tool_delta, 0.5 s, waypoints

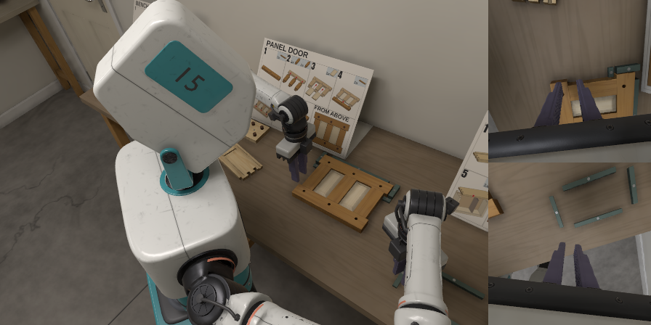R 226 857 400, 0 100 0, 39 0 -92, 18. L 28 929 784, 1 100 0, 65 0 76, 28. Base. Camera 994, -11 73 67, 99 15 0

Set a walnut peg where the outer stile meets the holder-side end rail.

R500500500500500500500 L665584495500501500500 B500500500
